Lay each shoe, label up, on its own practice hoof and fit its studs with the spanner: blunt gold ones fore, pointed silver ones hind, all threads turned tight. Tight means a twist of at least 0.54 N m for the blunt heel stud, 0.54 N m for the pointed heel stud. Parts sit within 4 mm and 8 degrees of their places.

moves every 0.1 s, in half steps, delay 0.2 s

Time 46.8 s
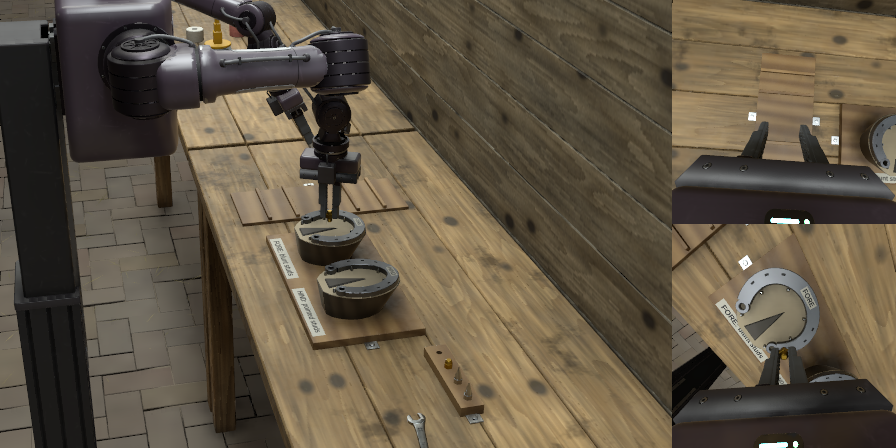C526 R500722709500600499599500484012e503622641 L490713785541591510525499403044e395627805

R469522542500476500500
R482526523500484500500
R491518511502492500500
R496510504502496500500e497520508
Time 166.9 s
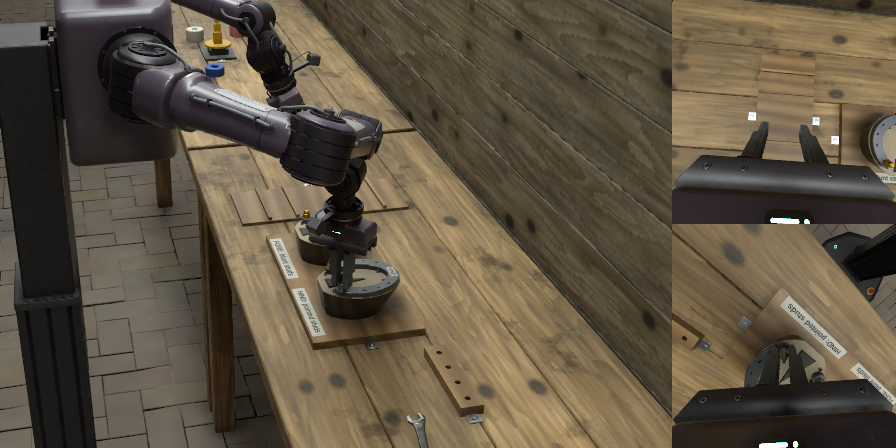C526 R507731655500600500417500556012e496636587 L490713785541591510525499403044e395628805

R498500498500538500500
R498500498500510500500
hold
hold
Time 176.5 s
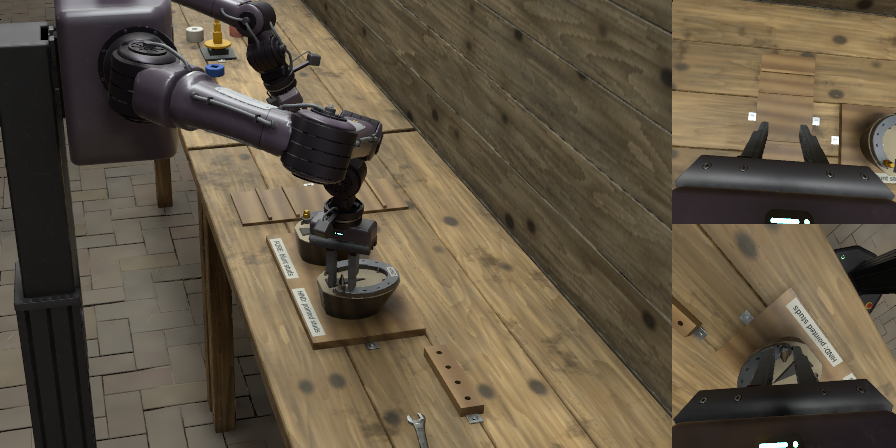C526 R508732655500600500403500523026e497635587 L490713785541591510525499403044e395627805

R500498498500394498500
R498500498500394500500e507482510
R498500498500394500500
R498498498500394500500
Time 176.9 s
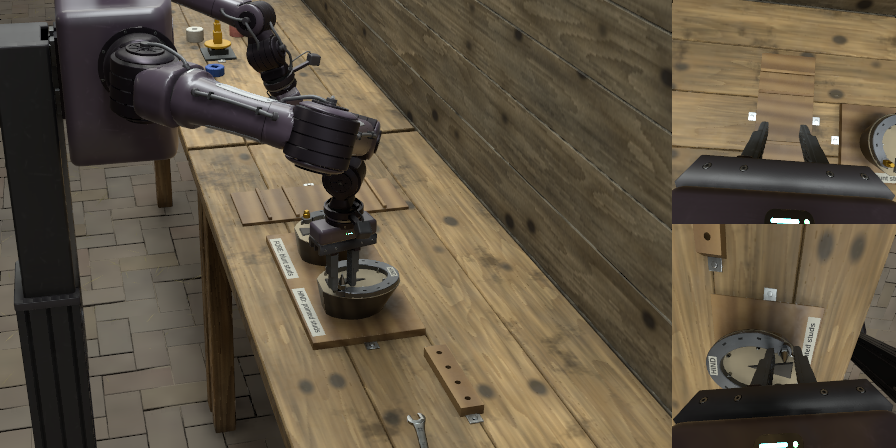C526 R508732655500600500416500446026e497632588 L490712785541591510525499403044e395628805

R498498496500394500500e505484508
R500498498500394500500
R498500498500396500500e507480510
R498500498502396500500
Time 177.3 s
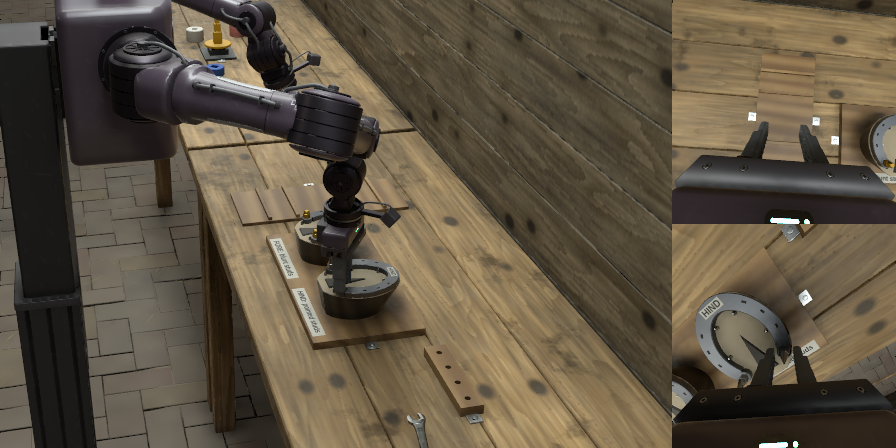C526 R508731655500600500481500402026e498628589 L490712785541591510525499403044e395627805

R498498498502394500500
R498498498500394500500e505480512
R498498498500394500500
R498500498500394500500
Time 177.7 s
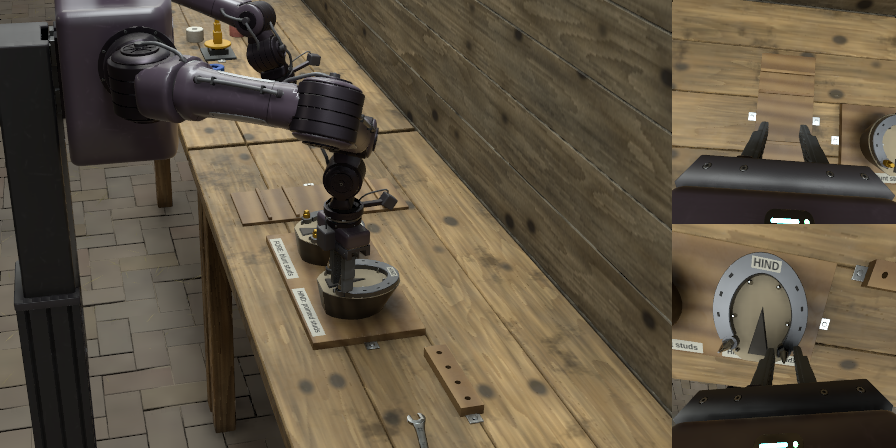C526 R507732655500600500557500418026e499624591 L490712785541591510525499403044e395627805

R498500498500396500500e502496504
R500500498500396500500
R500500496502394500500e500502500
R498498498502394500500
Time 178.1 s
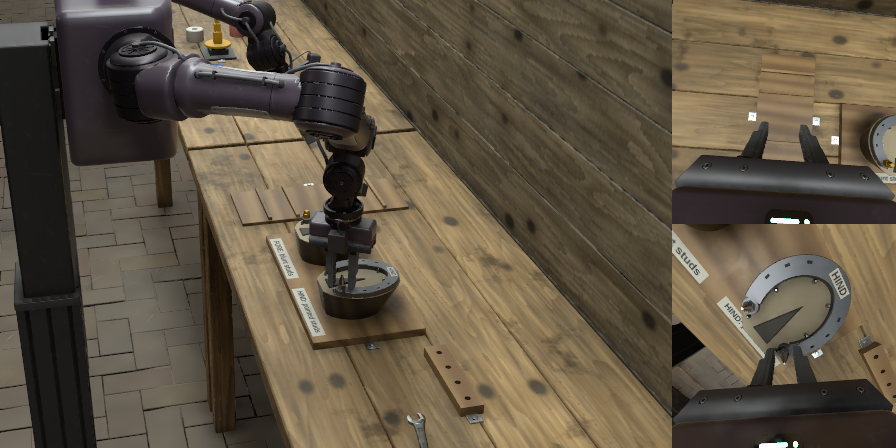C526 R507731655500600500599500484026e500621593 L490712785541590510525499403044e395628805

R498498498500396500500
R500498498500394500500e500506500
R498500498500418500500
R498500496500462500500
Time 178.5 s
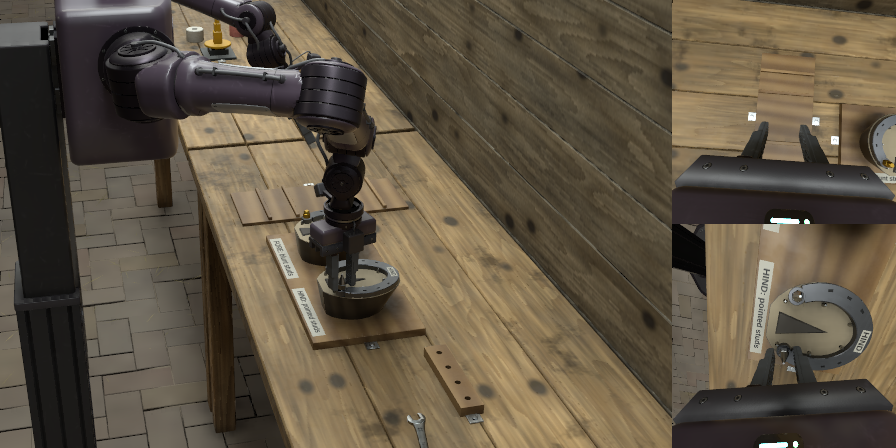C526 R508731655500600500580500561026e500619594 L490712784541591510525499403044e395627805

hold
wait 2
R498500498500500500474
hold
R498498498
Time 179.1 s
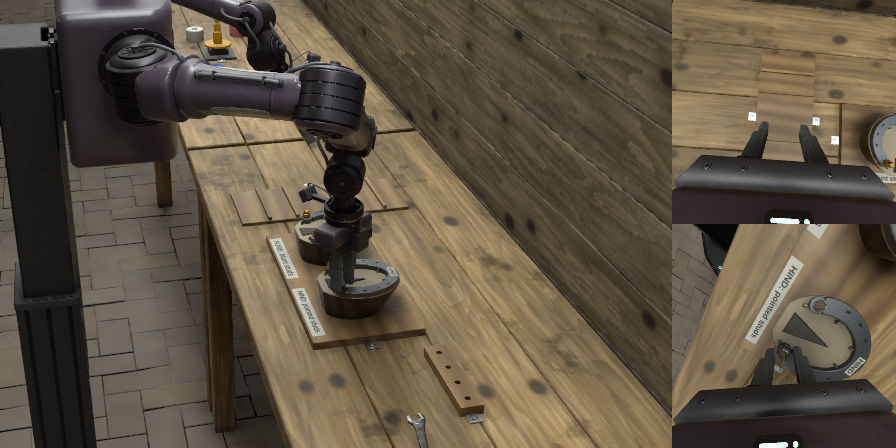C526 R508732655500600500560500580026e500621593 L490712785541591510525499403044e395628805

hold
hold
hold
R498498498500524500500
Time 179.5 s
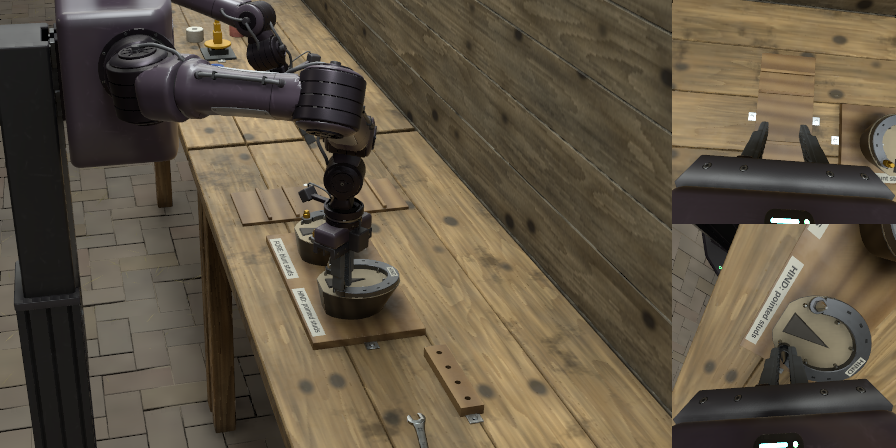C526 R508732655500600500560501580012e500621593 L490713785541591510525499403044e395628805

R498498498500568500500
R500498498500600498500
R500498498500608498500
R500498498502608500500
